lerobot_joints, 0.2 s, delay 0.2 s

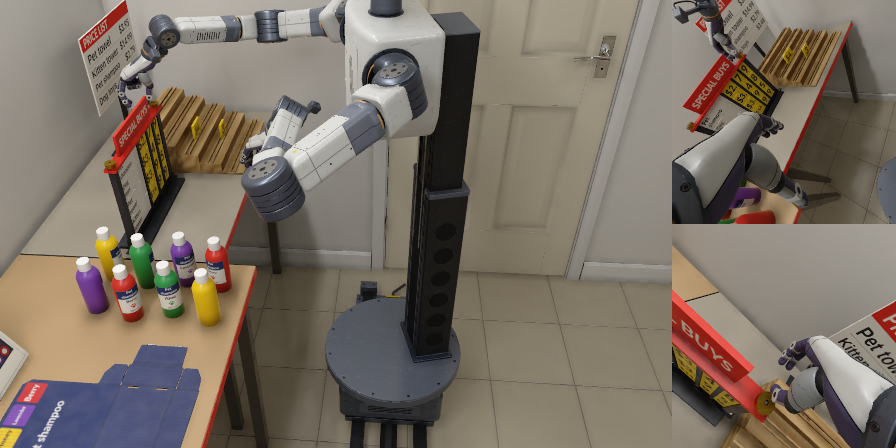R joints 64 49 -56 79 54 -66 29, 693 -357 1056, 1 0 -100, 100 -6 1, 34, tips 18 29 123, 23 78 125, 6 77 125, -9 41 65, -21 38 55. L joints 74 33 -98 137 37 -68 60, 345 -10 999, 0 0 -100, -62 78 0, 96, tips 15 12 123, 21 -106 124, 4 -106 125, -13 -107 122, -28 -104 102. Torso joints 793. Base. Camera 379 1358 1855, -12 -78 -61, -99 16 -2
{"right_j1.pos": 64.5, "right_j2.pos": 49.4, "right_j3.pos": -56.3, "right_j4.pos": 78.8, "right_j5.pos": 54.0, "right_j6.pos": -66.2, "right_j7.pos": 28.5, "right_grip.pos": 35, "right_thumb_x.pos": 18.0, "right_thumb_y.pos": 28.8, "right_thumb_z.pos": 122.7, "right_index_x.pos": 23.5, "right_index_y.pos": 77.8, "right_index_z.pos": 125.1, "right_middle_x.pos": 6.1, "right_middle_y.pos": 77.5, "right_middle_z.pos": 125.0, "right_ring_x.pos": -9.4, "right_ring_y.pos": 40.6, "right_ring_z.pos": 65.1, "right_little_x.pos": -20.8, "right_little_y.pos": 37.8, "right_little_z.pos": 54.7, "left_j1.pos": 73.6, "left_j2.pos": 33.4, "left_j3.pos": -97.5, "left_j4.pos": 136.8, "left_j5.pos": 37.0, "left_j6.pos": -67.8, "left_j7.pos": 59.5, "left_grip.pos": 100, "left_thumb_x.pos": 15.1, "left_thumb_y.pos": 12.0, "left_thumb_z.pos": 123.1, "left_index_x.pos": 21.1, "left_index_y.pos": -105.7, "left_index_z.pos": 124.2, "left_middle_x.pos": 4.0, "left_middle_y.pos": -106.2, "left_middle_z.pos": 125.3, "left_ring_x.pos": -12.5, "left_ring_y.pos": -106.9, "left_ring_z.pos": 121.6, "left_little_x.pos": -28.1, "left_little_y.pos": -104.4, "left_little_z.pos": 102.2, "t1.pos": 793.3, "forward.pos": 0.0, "left.pos": 0.0, "turn_left.pos": 0.0}

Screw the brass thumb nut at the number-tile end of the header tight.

{"right_j1.pos": 62.7, "right_j2.pos": 51.8, "right_j3.pos": -56.0, "right_j4.pos": 83.3, "right_j5.pos": 55.3, "right_j6.pos": -66.2, "right_j7.pos": 28.2, "right_grip.pos": 48, "right_thumb_x.pos": 15.3, "right_thumb_y.pos": 15.9, "right_thumb_z.pos": 123.9, "right_index_x.pos": 24.0, "right_index_y.pos": 78.5, "right_index_z.pos": 124.8, "right_middle_x.pos": 6.6, "right_middle_y.pos": 78.1, "right_middle_z.pos": 125.2, "right_ring_x.pos": -9.5, "right_ring_y.pos": 40.6, "right_ring_z.pos": 65.3, "right_little_x.pos": -21.3, "right_little_y.pos": 37.8, "right_little_z.pos": 54.4, "left_j1.pos": 73.6, "left_j2.pos": 33.7, "left_j3.pos": -97.5, "left_j4.pos": 136.9, "left_j5.pos": 37.0, "left_j6.pos": -67.6, "left_j7.pos": 59.4, "left_grip.pos": 100, "left_thumb_x.pos": 15.1, "left_thumb_y.pos": 12.0, "left_thumb_z.pos": 123.1, "left_index_x.pos": 21.1, "left_index_y.pos": -105.7, "left_index_z.pos": 124.2, "left_middle_x.pos": 4.0, "left_middle_y.pos": -106.2, "left_middle_z.pos": 125.3, "left_ring_x.pos": -12.5, "left_ring_y.pos": -106.9, "left_ring_z.pos": 121.6, "left_little_x.pos": -28.1, "left_little_y.pos": -104.4, "left_little_z.pos": 102.2, "t1.pos": 793.2, "forward.pos": -0.1, "left.pos": -0.1, "turn_left.pos": 0.0}
